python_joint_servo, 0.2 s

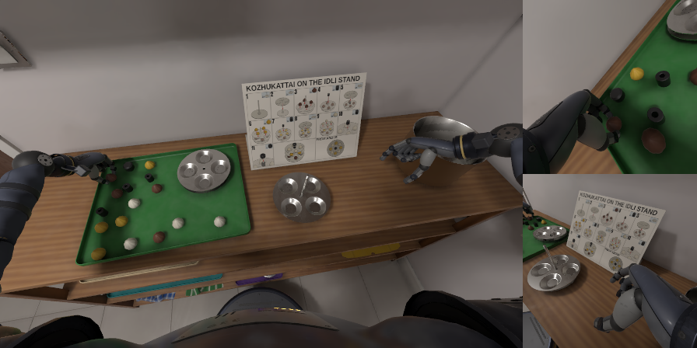R joints 4 70 -5 87 112 -66 -23, 463 -418 152, -19 46 -87, 92 38 0, 52, tips 15 1 124, 15 92 125, 6 44 74, -10 40 66, -22 39 60. L joints 24 51 -17 65 70 -53 -29, 574 509 29, 0 0 -100, -97 23 0, 15, tips 15 -26 124, 15 -67 125, 7 -44 68, -10 -40 61, -21 -40 55. Torso joints 801. Base. Head -3 55. Camera 123 -4 642, 57 -3 -82, -6 -100 0
right.servo_j([0.076, 1.216, -0.085, 1.514, 1.947, -1.151, -0.408])
right.gripper.move(0.052)
right.move_thumb(0.015, 0.001, 0.124)
right.move_index(0.015, 0.092, 0.125)
right.move_middle(0.006, 0.044, 0.074)
right.move_ring(-0.010, 0.040, 0.066)
right.move_little(-0.022, 0.039, 0.060)
left.servo_j([0.423, 0.895, -0.289, 1.135, 1.226, -0.920, -0.514])
left.gripper.move(0.015)
left.move_thumb(0.015, -0.026, 0.124)
left.move_index(0.015, -0.067, 0.125)
left.move_middle(0.007, -0.044, 0.068)
left.move_ring(-0.010, -0.040, 0.061)
left.move_little(-0.021, -0.040, 0.055)
torso.move(0.801)
base.move(0.000, 0.000, 0.000)
head.move(-0.060, 0.960)

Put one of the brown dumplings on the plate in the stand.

right.servo_j([0.075, 1.216, -0.083, 1.513, 1.948, -1.151, -0.409])
right.move_ring(-0.010, 0.040, 0.065)
right.move_little(-0.021, 0.039, 0.060)
left.servo_j([0.392, 0.935, -0.285, 1.280, 1.182, -0.954, -0.377])
left.gripper.move(0.000)
left.move_thumb(0.015, -0.032, 0.123)
left.move_index(0.016, -0.060, 0.124)
left.move_middle(0.007, -0.044, 0.066)
left.move_ring(-0.010, -0.040, 0.059)
left.move_little(-0.021, -0.041, 0.053)
base.move(0.000, 0.000, 0.001)
